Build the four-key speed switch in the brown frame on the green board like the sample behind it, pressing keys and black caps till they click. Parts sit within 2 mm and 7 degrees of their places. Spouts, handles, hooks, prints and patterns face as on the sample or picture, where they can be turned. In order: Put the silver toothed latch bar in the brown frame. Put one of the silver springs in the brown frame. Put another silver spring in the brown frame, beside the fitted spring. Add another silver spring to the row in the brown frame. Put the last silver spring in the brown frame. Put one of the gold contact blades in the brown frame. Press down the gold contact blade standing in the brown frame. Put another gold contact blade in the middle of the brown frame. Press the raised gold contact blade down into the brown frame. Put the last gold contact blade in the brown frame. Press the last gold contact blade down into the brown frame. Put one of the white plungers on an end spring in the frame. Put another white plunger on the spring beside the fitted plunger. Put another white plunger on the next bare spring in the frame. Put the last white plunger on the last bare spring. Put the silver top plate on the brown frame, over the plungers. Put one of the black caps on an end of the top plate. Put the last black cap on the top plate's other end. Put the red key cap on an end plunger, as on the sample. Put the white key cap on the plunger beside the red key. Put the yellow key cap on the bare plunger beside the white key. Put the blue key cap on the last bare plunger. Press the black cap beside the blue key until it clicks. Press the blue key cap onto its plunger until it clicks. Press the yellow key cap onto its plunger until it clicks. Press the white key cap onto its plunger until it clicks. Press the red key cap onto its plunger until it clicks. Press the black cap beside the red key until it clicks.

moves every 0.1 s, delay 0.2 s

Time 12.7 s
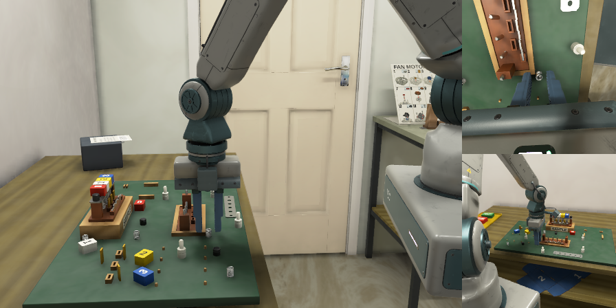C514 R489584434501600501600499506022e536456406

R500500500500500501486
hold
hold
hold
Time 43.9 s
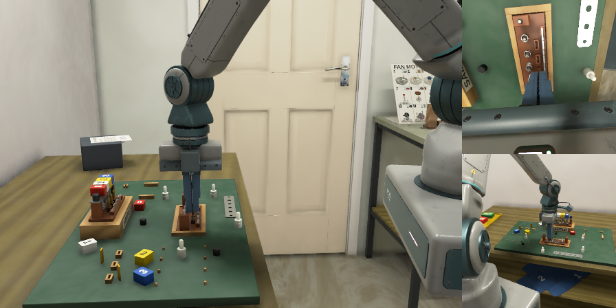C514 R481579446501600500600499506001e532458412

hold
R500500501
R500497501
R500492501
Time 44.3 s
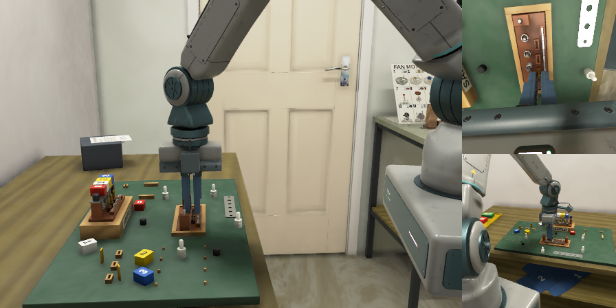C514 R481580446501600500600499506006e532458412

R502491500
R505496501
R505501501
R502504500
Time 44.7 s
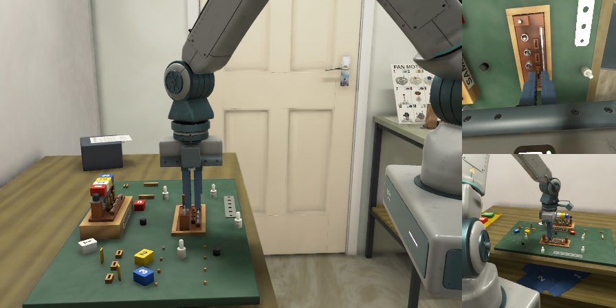C514 R482577446501600500600499506006e533456412

R501508500
R501512500
R502513500500500500500
hold
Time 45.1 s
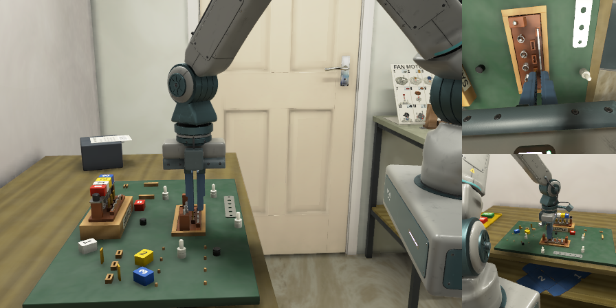C514 R482579447500600500600500506007e533456412

hold
hold
R501504500
R500499500
R500493500
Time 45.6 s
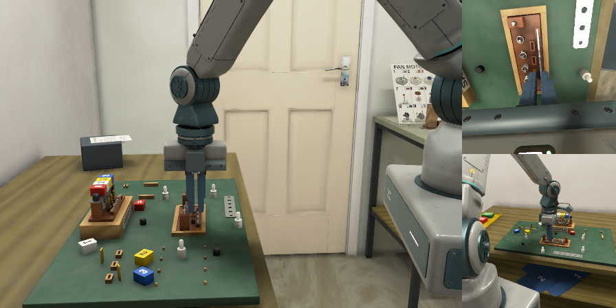C514 R483579447499600500600501506007e533456413

R499487498
R491484490
R482483481
R473487471500501500500
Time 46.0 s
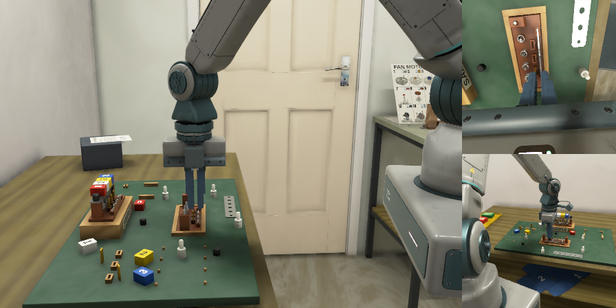C514 R482576446500600500600500506006e535455412

R468491465
R465496463500502500500
R465499463500502500508
R465502463
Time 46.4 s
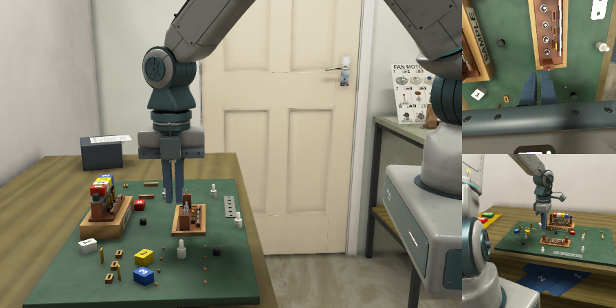C514 R472571435500600500600500505006e535457406

R466504463500501500500
R469508466
R473511471500501501500
R482511481
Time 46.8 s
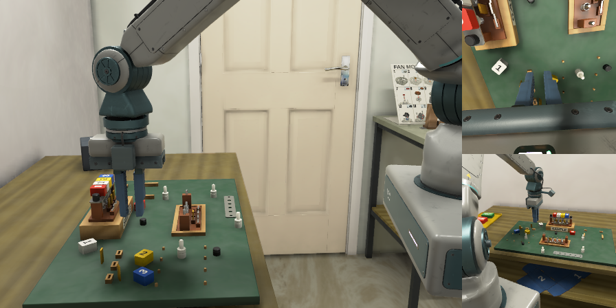C514 R457571419501600501600499503014e529467398

R491510490e494513494
R497506497e497507497
Re499502499
hold
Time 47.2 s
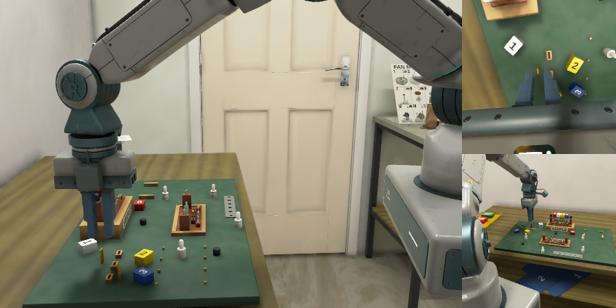C514 R448576410500600501600500502014e525476395

hold
R500506501
R500512501500501500500
R500514501
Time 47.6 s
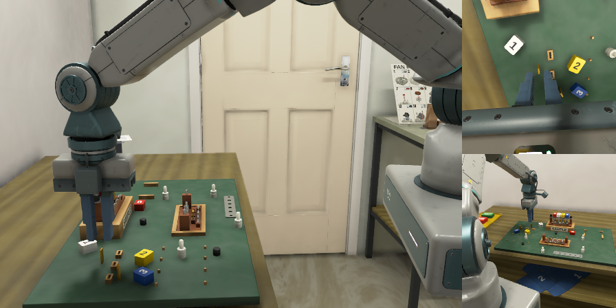C514 R448576410500600501600500502014e525476395

R499510500
R500505500
hold
hold
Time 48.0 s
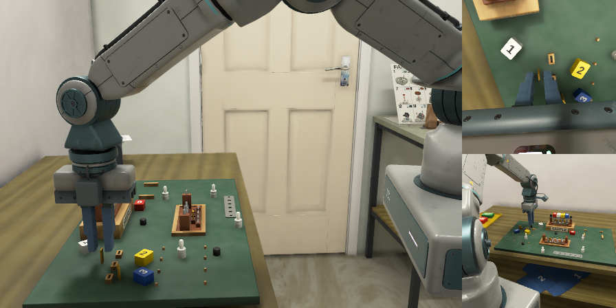C514 R448581410500600501600500501014e523479395

R500500500500500500486
hold
hold
hold
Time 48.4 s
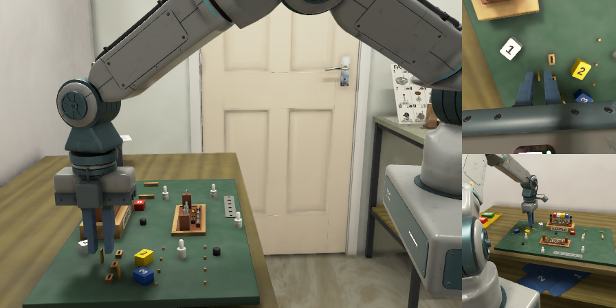C514 R448582410500600501600500501002e523479394

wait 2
R501494502
R504488505
R513482516500499501500
R522480527501499503500
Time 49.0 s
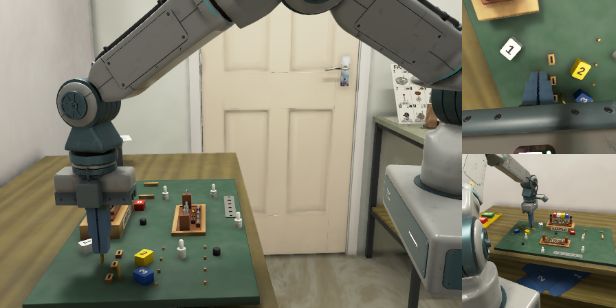C514 R448581410500600501600500501001e523478395

R528481535502499505500
R531484539503498506500
R532488541504498506500
R533492543504498507500
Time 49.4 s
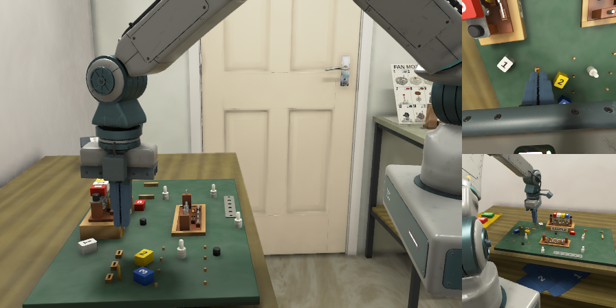C514 R456573420496600502600504502001e530466398

R534496543504498507500
R533500542503498506500
R530507537503499505500
R525514531502499504500
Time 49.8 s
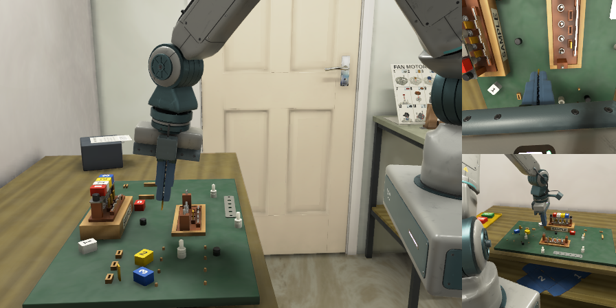C514 R471569439485599507599515506001e539453406

R515517519
R505515508
R500509501
R500503499
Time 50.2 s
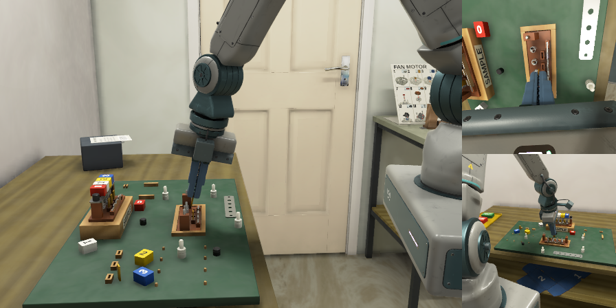C514 R481574452479597509598520508001e541448418

hold
hold
R500503500
R501504500
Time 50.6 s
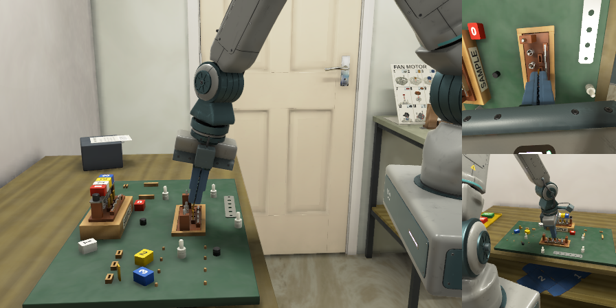C514 R481577452479597509598520508001e539449418

R501504500
R501503499
R501502498
R501501498
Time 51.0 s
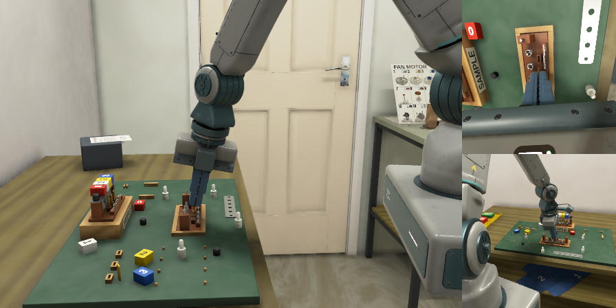C514 R482578452479597509598520508001e539450419

R500501499498500495500e494507490
R499501499495500489500
R497501500494501485500
R496501501494501486500
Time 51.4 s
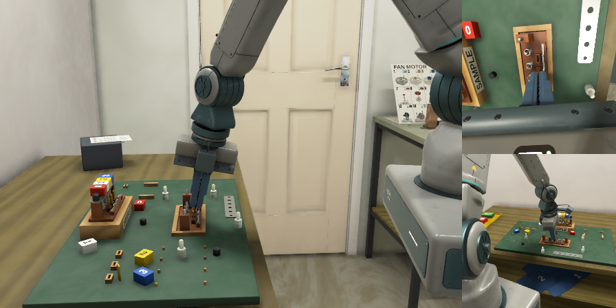C514 R482578451482598508598518508001e538451417

R497502501497500491500
R499503501499500497500
hold
hold
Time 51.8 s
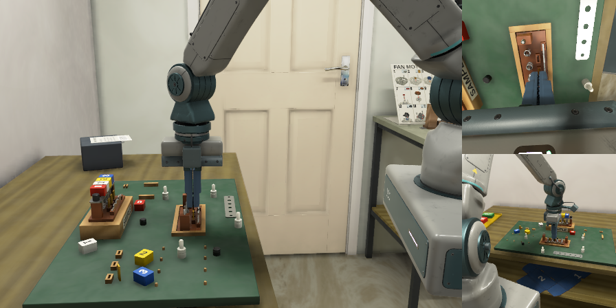C514 R481579452500600501600500506001e531457415

hold
R499502500500500500510
R499502500500500500507
hold
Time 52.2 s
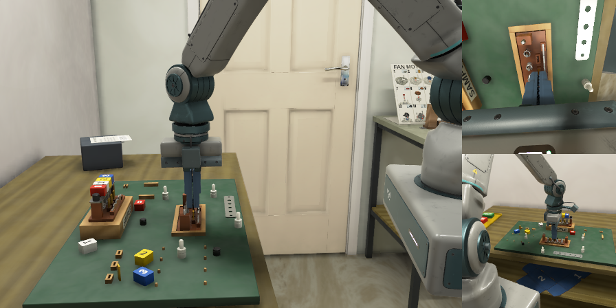C514 R481579452501600501600499506001e531458415

R500500501500500501500
R500497501
R500492500
R502491500
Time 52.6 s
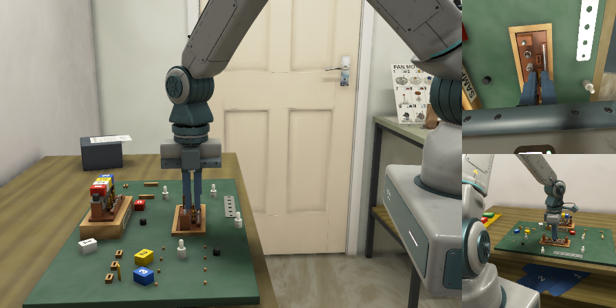C514 R481579452500600501600500506006e531458415

R505496500
R506501501
R503504501
R501508500
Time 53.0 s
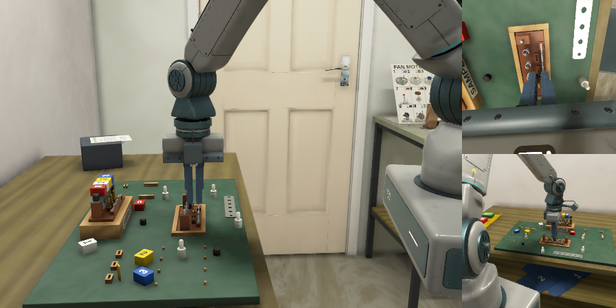C514 R481577452500600501600500506006e533456415

R501512500
R502513499
R501510499
hold
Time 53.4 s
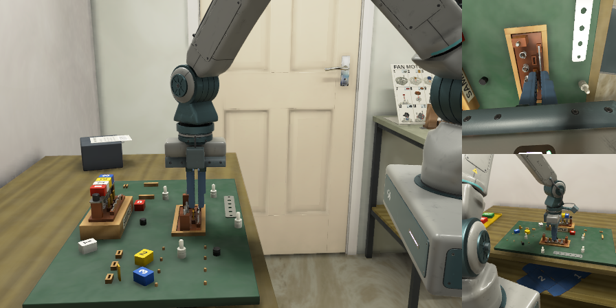C514 R482579452499600501600501506007e532457416

hold
hold
R502509499
R501504500
R501499500
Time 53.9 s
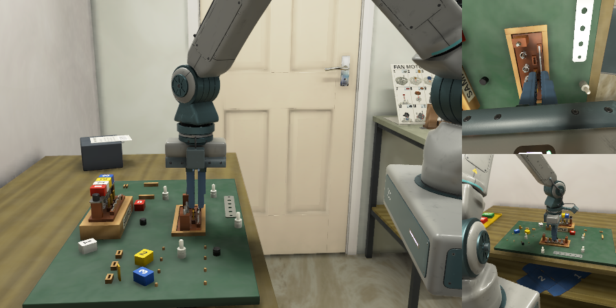C514 R482579452499600501600501506007e532457416

R500494500
R499488498
R495484488500499500500
R490483477500498500500
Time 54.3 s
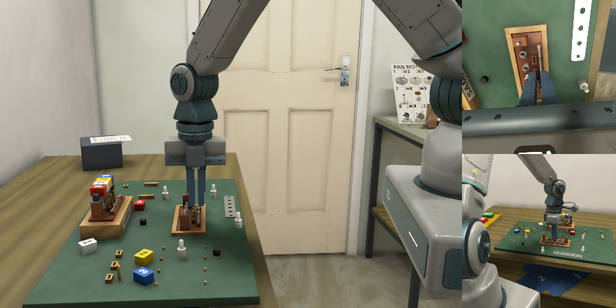C514 R482578452500600501600500506006e532456416

R485487466500494500500
R482491458500491500500
R480495454500489500500
R480498453500488500508
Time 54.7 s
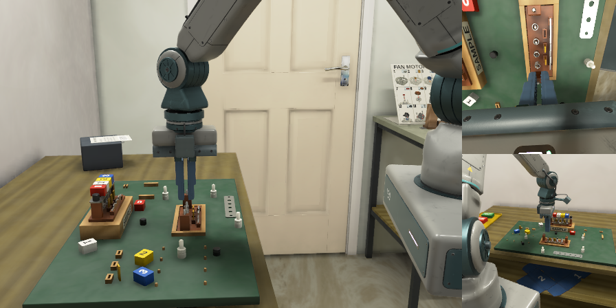C514 R477571441500600501599500513006e536454411

R480500454500488500500
R479501454499488500500
R480503454499488500500e495515481
R480505455500488500500
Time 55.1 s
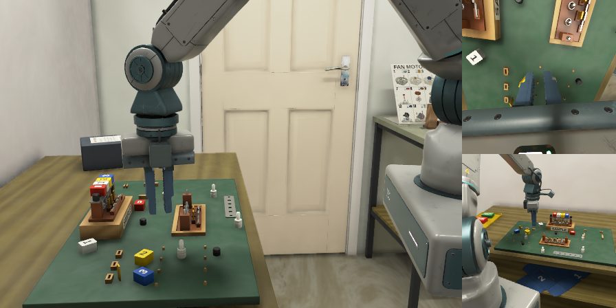C514 R468570421500600501596500530014e536457402

R482508458500490500500
R485510465500493500500
R490510477500496500500
R494509487
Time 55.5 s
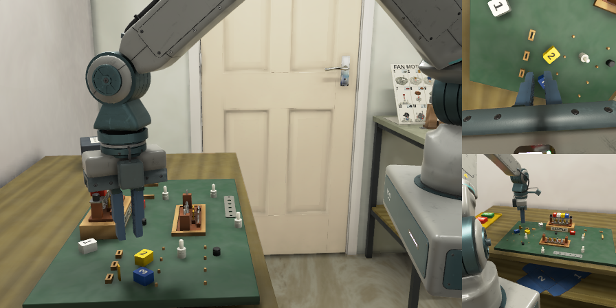C514 R460573402500600501590499544014e533464395

hold
hold
R500500501
hold
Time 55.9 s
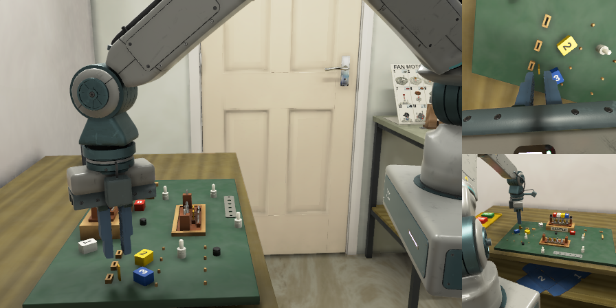C514 R458576397500600501588499547014e531469392

hold
hold
R500507500
R500513500
R500514500
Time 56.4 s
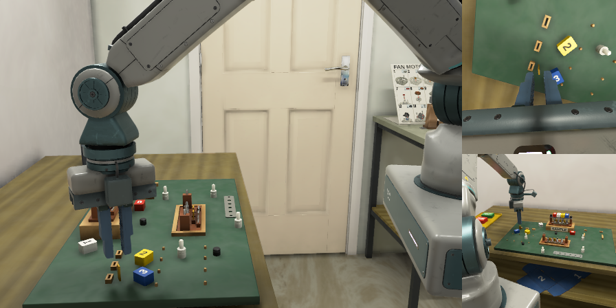C514 R458576397500600501589499547014e531469392

R500510500
R500505500
R500502500
hold
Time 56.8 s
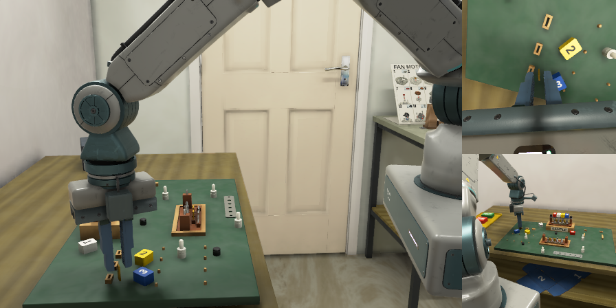C514 R458582397500600501589499546014e530471391

R500500500500500500486
R500500500
hold
hold
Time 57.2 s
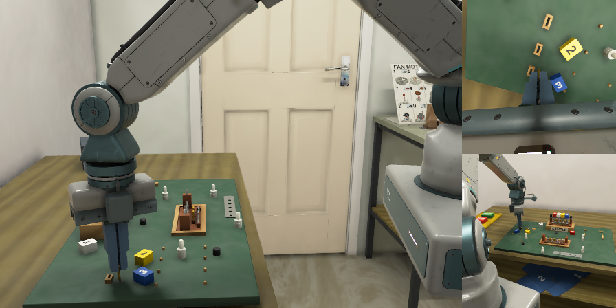C514 R458582397500600501589499546002e529472391

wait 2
R501495502
R503488506
R507483519500501501500
R512481532500503502500
